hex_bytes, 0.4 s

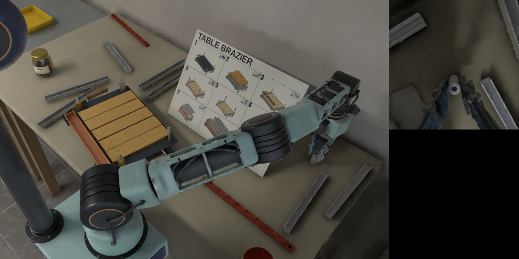R 405 916 771, 0 100 0, 59 0 -81, 20. Base. Camera 963, 0 72 69, 100 -1 0

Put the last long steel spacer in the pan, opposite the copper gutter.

5EE7BB6307F9804860EE7800800800
